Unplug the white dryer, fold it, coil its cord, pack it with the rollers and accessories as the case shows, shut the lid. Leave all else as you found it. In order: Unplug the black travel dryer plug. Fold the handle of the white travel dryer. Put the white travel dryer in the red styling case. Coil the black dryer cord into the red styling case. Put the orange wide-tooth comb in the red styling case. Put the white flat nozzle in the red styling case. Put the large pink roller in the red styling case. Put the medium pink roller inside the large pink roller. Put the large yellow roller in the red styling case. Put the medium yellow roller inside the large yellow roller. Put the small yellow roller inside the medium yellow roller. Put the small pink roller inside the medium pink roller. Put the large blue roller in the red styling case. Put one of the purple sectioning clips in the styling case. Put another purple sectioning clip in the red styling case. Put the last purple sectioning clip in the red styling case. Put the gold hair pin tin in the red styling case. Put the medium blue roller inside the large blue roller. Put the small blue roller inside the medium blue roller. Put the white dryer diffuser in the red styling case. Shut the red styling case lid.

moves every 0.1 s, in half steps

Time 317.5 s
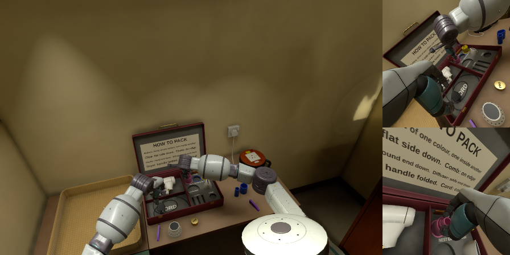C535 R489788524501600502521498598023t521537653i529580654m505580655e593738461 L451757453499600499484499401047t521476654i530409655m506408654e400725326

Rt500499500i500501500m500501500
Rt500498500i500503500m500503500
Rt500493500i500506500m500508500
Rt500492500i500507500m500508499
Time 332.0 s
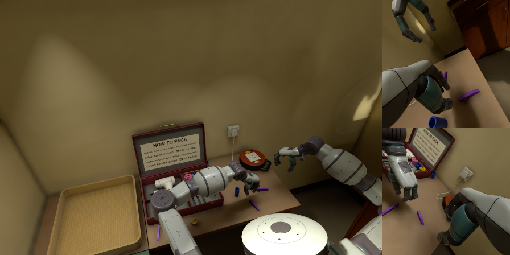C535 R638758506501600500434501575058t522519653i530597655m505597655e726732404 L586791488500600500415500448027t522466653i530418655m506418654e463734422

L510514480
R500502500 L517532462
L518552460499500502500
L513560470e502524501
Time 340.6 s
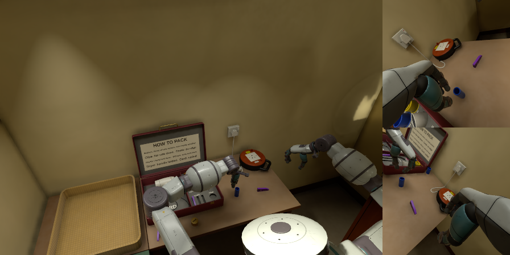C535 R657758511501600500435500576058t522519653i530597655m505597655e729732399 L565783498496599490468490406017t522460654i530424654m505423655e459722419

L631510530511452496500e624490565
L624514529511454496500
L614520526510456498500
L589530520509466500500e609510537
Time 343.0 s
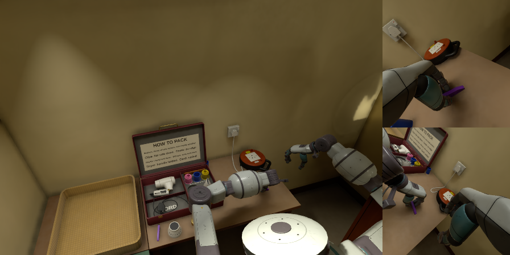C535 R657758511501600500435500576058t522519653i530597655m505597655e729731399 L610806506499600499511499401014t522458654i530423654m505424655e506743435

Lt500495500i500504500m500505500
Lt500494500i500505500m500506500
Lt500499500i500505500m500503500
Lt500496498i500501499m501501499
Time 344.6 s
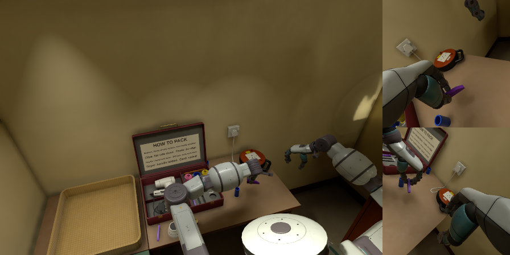C535 R657758511500600500435500576058t522519653i530597655m505597655e729732399 L586781501499600501479501402006t522453653i530426654m506427655e478731429

L381464474497546501500e370498437
L378468475498548499500e377502429
L375480473498548499500e384510424
L375486473498548499500e395514423
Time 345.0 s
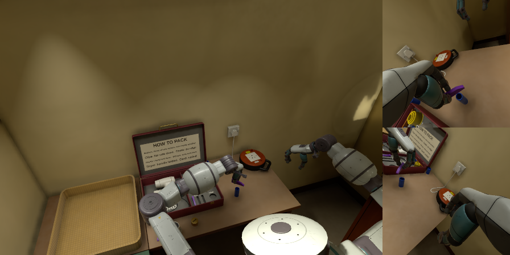C535 R657757511500600500435500576058t522519653i530597655m505597655e729732399 L563775497498600501450500413006t522453653i530426654m506427655e452731415

L375494473497548501500e408520425
L375500473496548500500e419526426
L375508473496548498500e430530429
L375516473498546499500e441532435
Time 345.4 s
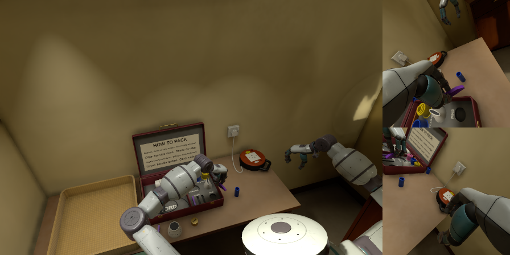C535 R657757511500600500435500576058t522519653i530597655m505597655e729732399 L533774490499600502420500439006t522453653i530426654m506427655e433736400

L377530474497546501500e453538443
L382540477497546501500e462536450
L399556478497540501500
L420568482497532501500
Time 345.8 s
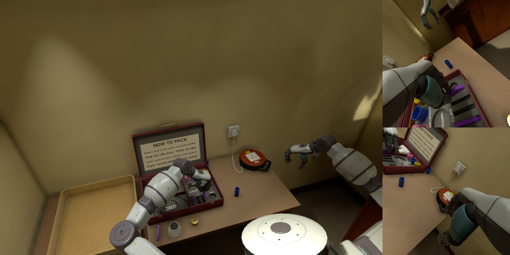C535 R657757511500600500435500576058t522519653i530597655m505597655e729732399 L510783486500600502406500466006t522453653i530426654m506427655e424744388

L447572489497520501500
L473562496497510501500t501491497m500504498
L491536500
hold
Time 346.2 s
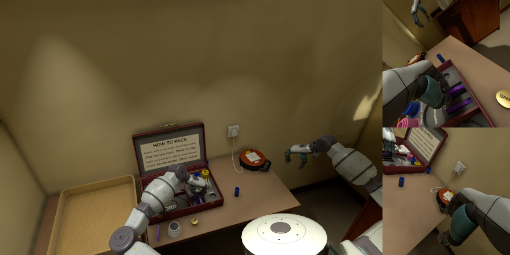C535 R657758511501600500435500576058t522519653i530597655m505597655e729732399 L505794485500600501404500473006t522453653i530426654m506427654e423750386

L500500500
hold
hold
L498504499502502501500
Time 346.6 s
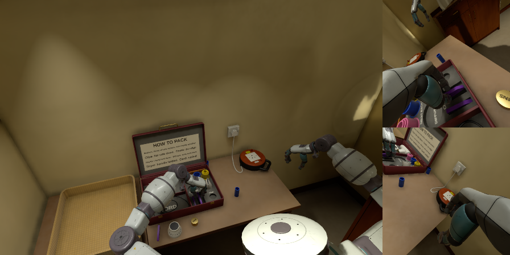C535 R657757511501600500435500576058t522519653i530597655m505597655e729732399 L505794485499600501404500473006t522453653i530426654m506427654e423750386

L497508501502506501500
L496512500500506500500e500496500
L497512501e500496500
L498512499e502506501
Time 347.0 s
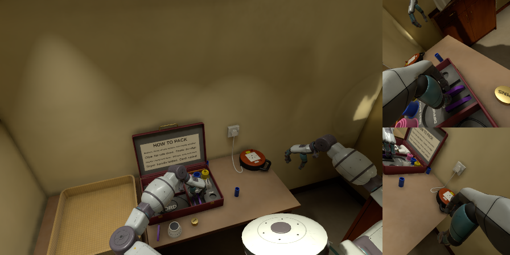C535 R657757511501600500435500576058t522519653i530597655m505597655e729732399 L504796485499600501403500476006t522453653i530426654m506427654e423750386

L500512500e502508501
L500512500
L500510500
L500500500
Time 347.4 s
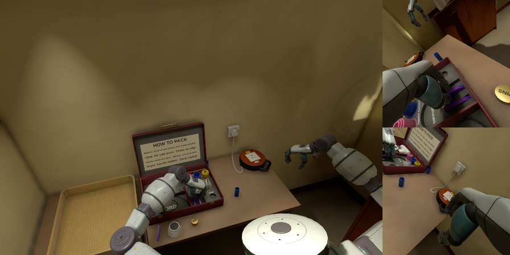C535 R657757511501600500435500576058t522519653i530597655m505597655e729732399 L504798485499600501403500476006t522453653i530426654m506427654e423751386

hold
hold
hold
hold
hold
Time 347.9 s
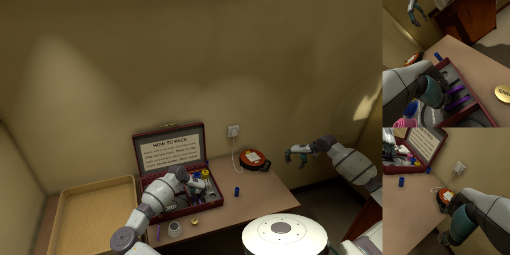C535 R657757511501600500435500576058t522519653i530597655m505597655e729732399 L504797485499600501403500476006t522453653i530426654m506427654e423751386

L500500500
L500492500
L501484498
hold
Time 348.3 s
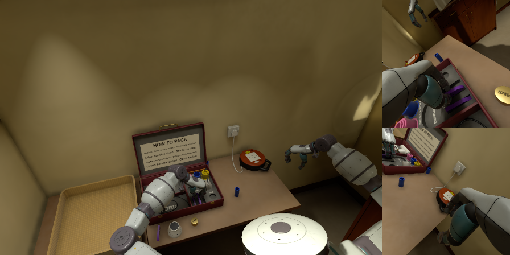C535 R657757511501600500435500576058t522519653i530597655m505597655e729732399 L504795485499600501403500476006t522453653i530426654m506427654e423751386

L500496500
hold
hold
hold
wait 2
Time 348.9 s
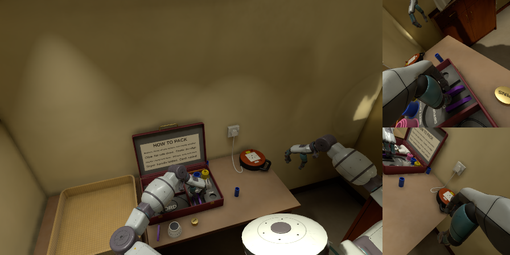C535 R657757511501600500435500576058t522519653i530597655m505597655e729732399 L504795485499600501403500476006t522453653i530426654m506427654e423751386

L500502500501502498500
L499504502
L499508502501500498500
L500510500
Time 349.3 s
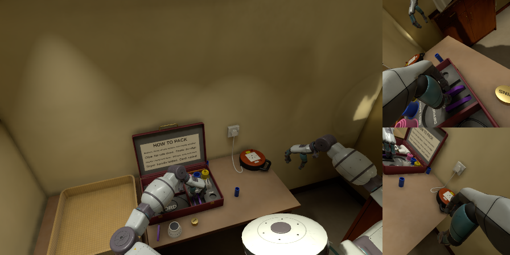C535 R657758511501600500435500576058t522519653i530597655m505597655e729732399 L504797485501600502403501477006t522453653i530426654m506427654e423751386

L500512500
L500512500
L500510500
L500500500
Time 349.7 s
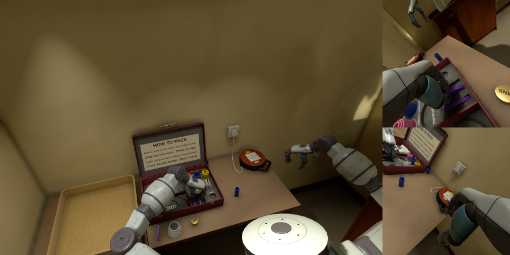C535 R657757511500600500435500576058t522519653i530597655m505597655e729732399 L505798485501600502403501477006t522453653i530426654m506427654e423753385

hold
hold
hold
hold
hold
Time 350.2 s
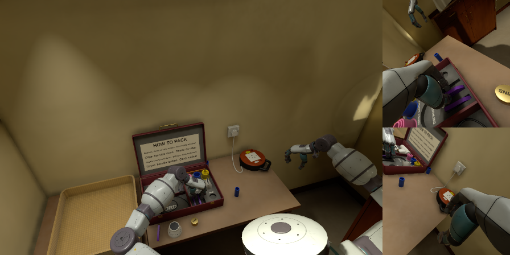C535 R657757511501600500435500576058t522519653i530597655m505597655e729732399 L504798485501600502403501477006t522453653i530426654m506427654e423752385

L500492500
L500484500
L500486500
hold
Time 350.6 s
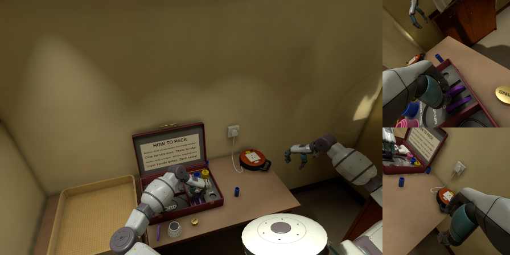C535 R657757511501600500435500576058t522519653i530597655m505597655e729732399 L504795485501600502403501477006t522453653i530426654m506427654e423752385

hold
hold
L500502500498500499500
L499506502496502498500
L501510503496502498500
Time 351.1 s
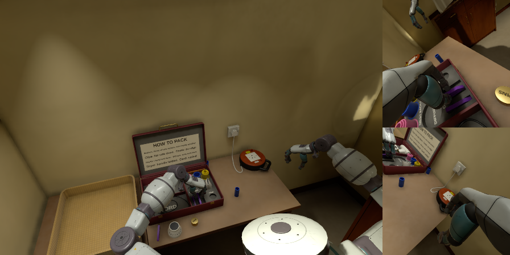C535 R657757511501600500435500576058t522519653i530597655m505597655e729732399 L504796485501600500403501477006t522453653i530426654m506427654e424752386

L501512503
L500512500t502491498i499507498m500505498
L498510499
L500510500
